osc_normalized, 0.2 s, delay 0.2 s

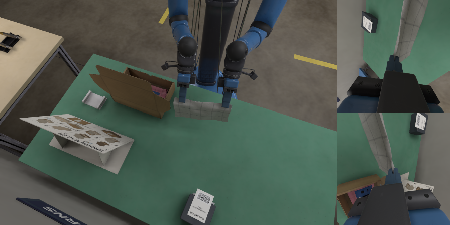R 527 -134 1051, 59 -1 -81, 81 -1 59, 2. L 528 51 1050, 59 -1 -81, -81 1 -59, 2. Base. Camera 964 -81 1850, -41 -11 -90, -16 99 -5

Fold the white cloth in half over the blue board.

[0.000, 0.000, 0.000, 0.000, 0.000, 0.000, 1.00, 0.000, 0.000, 0.000, 0.000, 0.000, 0.000, 1.00, -0.146, -0.243, -0.067]
